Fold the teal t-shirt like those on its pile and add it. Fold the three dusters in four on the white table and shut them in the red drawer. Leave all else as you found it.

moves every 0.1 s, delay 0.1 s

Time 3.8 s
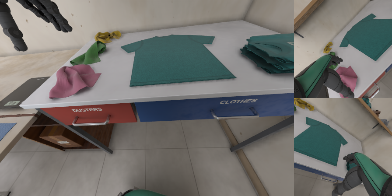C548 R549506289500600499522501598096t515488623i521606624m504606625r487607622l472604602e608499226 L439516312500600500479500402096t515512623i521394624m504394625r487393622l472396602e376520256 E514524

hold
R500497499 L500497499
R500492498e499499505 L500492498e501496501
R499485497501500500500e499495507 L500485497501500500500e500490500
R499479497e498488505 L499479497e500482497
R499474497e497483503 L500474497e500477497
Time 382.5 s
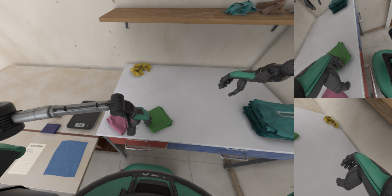C550 R598594335500600500466500594039t515520624i521574625m504574625r487575622l473577609e626534232 L488626304485599493410483459050t515486624i521421626m504421625r488420622l472418610e393565279 E506546

L495473502502494498500
L496476506504489495500
L497479512506486492500
L497480518506485492500
L498481525506485492500
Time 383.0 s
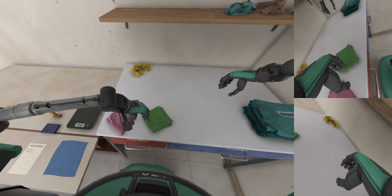C550 R598594335500600500466500594039t515520624i521574625m504574625r487575622l473577609e626534232 L486613307493600498417493445050t515486624i521421626m504421625r488420622l472418610e388559277 E506546

L499482531506485492500
L500483537507485492500
L501484542507485493500
L502485547507485493500
L503487547506486493500
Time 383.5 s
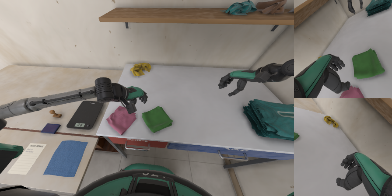C550 R598594335500600500466500594039t515520624i521574625m504574625r487575622l473577609e626534232 L487605325506599508434510426050t515486624i521420626m504421625r488420622l472418610e387558276 E506546

L502492532504490495500
Le502499503
hold
L499499499
hold
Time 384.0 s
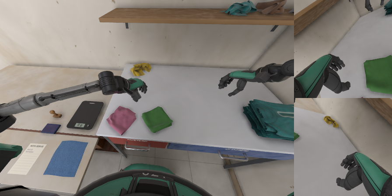C550 R598594336500600500466500594039t515520624i521574625m504574625r487575622l473577609e626534232 L488602336510599514443517419050t515486624i521420626m504421625r488420622l472418610e390560279 E506546

R499500500
R498500500 L498500500 B500498500
R496499500 L496500500 B500496500
R494499500 L494500500 B500494500
R493500500 L493499500 B500492500
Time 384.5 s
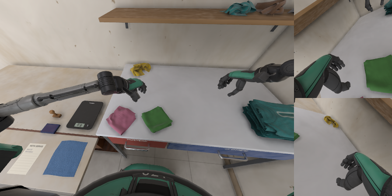C550 R597594336500600500466500594039t515520624i521574625m504574625r487575622l473577609e626534232 L487602336510599514443517419050t515486624i521420626m504421625r488420622l472418610e389559278 E506546

R491500500 L491500501 B500490500
R489500501 L489500501 B501489501
R488500501 L488500501 B501487501
R485500501 L486500501 B501486501
R485500501 L485500501 B500484500
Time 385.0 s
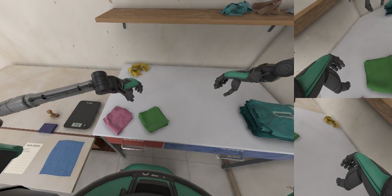C550 R592594336500600500466500594039t515520624i521574625m504574625r487575622l473577609e625534233 L481602337510599514443517420050t515486624i521420626m504421625r488420622l472418610e385557275 E506546

R485499500 L485499501 B500484500
R483499500 L483499501 B500483500
R483499500 L483500501 B501483501
R482500501 L482500502 B501482501
R483500502 L483500502500501500500 B501482501
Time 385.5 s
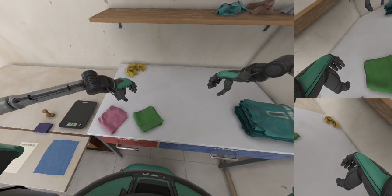C550 R584594336500600500466500594039t515520624i521574625m504574625r487575622l473577609e624533236 L473602337510599514443517420050t515486624i521420626m504421625r488420622l472418610e380554270 E506546

R483500501 L483500502 B500483500
R484500500 L484500501 B500484501
R484500500 L484500501 B500484501
R485499501500501500500 L485500501 B501485501
R486499501 L487500502 B501486500
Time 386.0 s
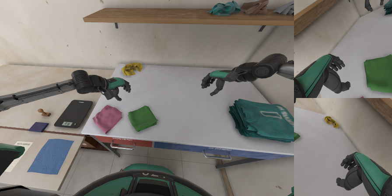C550 R575594337500600500466500594039t515520624i521574625m504574625r487575622l473577609e623532240 L465602338510599514442517420050t515486624i521420626m504421625r488420622l472418610e377550264 E506546

R489500501 L488500502 B501488500
R490500500 L490500501 B500490500
R491499500e499496505 L491500500 B500492500
R492499500e499496504 L493500500 B500493500
R495499500e499497504 L494500500 B500495500
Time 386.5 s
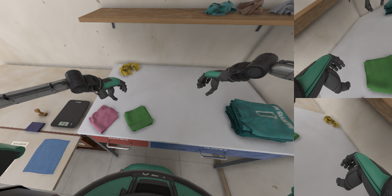C550 R570594337500600500467500595039t515520624i521574625m504574625r487575622l473577609e623531243 L459602339510599514442517420050t515486624i521420626m504421625r488420622l472418610e375547261 E506546

R498501500
hold
hold
hold
hold
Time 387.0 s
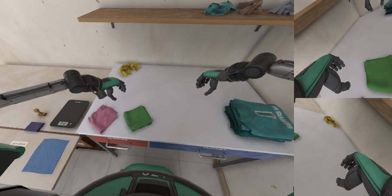C550 R569594337500600500467500595039t515520624i521574625m504574625r487575622l473577609e623530244 L459602339510599514442517420050t515486624i521420626m504421625r488420622l472418610e375547260 E506546

hold
hold
R500499500 L500499500
Re501504499 Le499503500
R500498500e501509499 Le499506500
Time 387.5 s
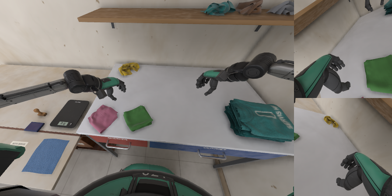C550 R569594337500600500467500595039t515520624i521574625m504574625r487575622l473577609e623530244 L459602339510599514442517420050t515486624i521420626m504421625r488420622l472418610e375547260 E506546

Re502514498 Le498510499
R500497500e502515498 L500497500e498510499
Re502517498 Le498512500
Re502519499 Le498514500
Re502518500 L500498500e498514501
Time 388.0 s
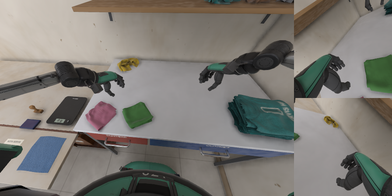C551 R569586334500600500467500595039t515520624i521574625m504574625r487575622l473577609e623528240 L458594336510599514443517420050t515486624i521420626m504421625r488420622l472418610e374543257 E506546

Re502520500 Le498515501
Re502522501 Le498517501
R500499500e502522501 L500499500e498517501
Re502521502 Le499517502
Re501519502 Le499516502
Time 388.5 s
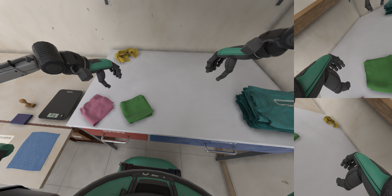C554 R568573329500600500467500594039t515520624i521574625m504574625r487575622l473577609e624526235 L458581330510599514443517420050t515486624i521420626m504421625r488420622l472418610e373538252 E506546

R500499500e501516502 L500500500e499513502
R500500500e501512502 Le500509502
Re500508502
hold
hold
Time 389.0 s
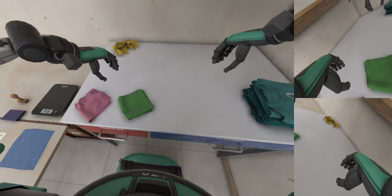C556 R568564326500600500467500594039t515520624i521574625m504574625r487575622l473577609e624525233 L457572327510599514443517420050t515486624i521420626m504421625r488420622l472418610e372536249 E506546

hold
hold
hold
L500501500
L498501505500499500500
L494503520502496500500
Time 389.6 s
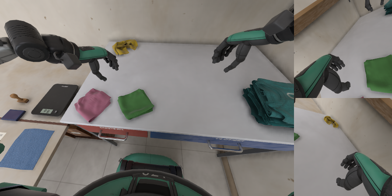C556 R568565326500600500467500594039t515520624i521574625m504574625r487575622l473577609e624525233 L457573327510599514443517420050t515486624i521420626m504421625r488420622l472418610e372536249 E506546

L490504535503493499500
L488505542503491498500
L488505543504490498500
L488505543504490499500
L488505543504490499500
